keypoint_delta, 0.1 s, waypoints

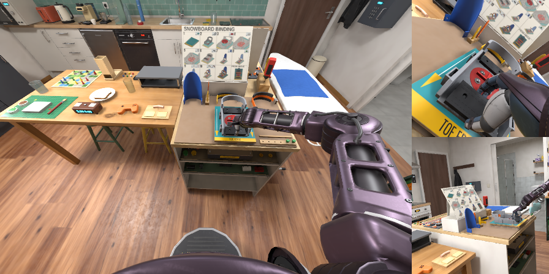R 153 525 489, -6 100 2, 1 -2 100, 45, tips 12 7 104, 20 65 105, 5 65 104, -8 36 47, -19 35 43. Base. Head 0 50. Camera 574, 0 77 64, 100 0 0

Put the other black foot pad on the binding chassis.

R500495502503500508502503479t504542488i498479495m500480495r500500500l501499500 B500501500 E497500
